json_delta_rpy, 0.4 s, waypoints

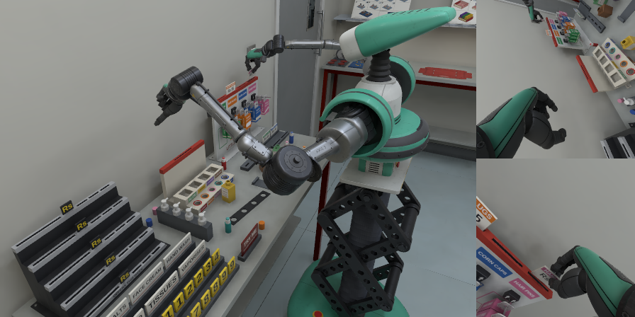R 679 -351 1160, 31 -31 -90, 95 7 30, 0, tips 15 39 124, 24 53 126, 7 53 125, -10 43 56, -22 42 51. L 536 452 1250, 64 27 -72, -38 92 1, 24, tips 15 -20 124, 15 -74 126, 6 -43 74, -10 -40 66, -21 -39 59. Base. Camera -173 1158 1675, 46 -73 -51, -86 -52 -3

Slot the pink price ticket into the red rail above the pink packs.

{"right": {"position": {"x": 0.3, "y": -0.5, "z": -7.1}, "rotation": {"roll": 0.0, "pitch": 0.0, "yaw": -0.1}, "thumb": {"thumb_x": 3.2, "thumb_y": 12.4, "thumb_z": -4.5}, "index": {"index_x": -1.6, "index_y": -5.7, "index_z": -2.3}, "middle": {"middle_x": -0.7, "middle_y": -5.8, "middle_z": -2.9}, "ring": {"ring_x": -0.1, "ring_y": 0.3, "ring_z": -0.1}, "little": {"little_x": 0.6, "little_y": -0.5, "little_z": 0.3}}, "left": {"position": {"x": -0.1, "y": 0.1, "z": 0.1}, "thumb": {"thumb_x": 0.1, "thumb_y": 0.1, "thumb_z": 0.0}, "index": {"index_x": 0.4, "index_y": 0.2, "index_z": -0.8}, "middle": {"middle_x": 0.0, "middle_y": -0.6, "middle_z": -0.3}, "ring": {"ring_x": -0.1, "ring_y": -0.3, "ring_z": -0.6}, "little": {"little_x": 0.2, "little_y": 0.1, "little_z": 0.0}}, "base": {"forward": 0.1, "left": 0.4, "turn_left": 0.0}}
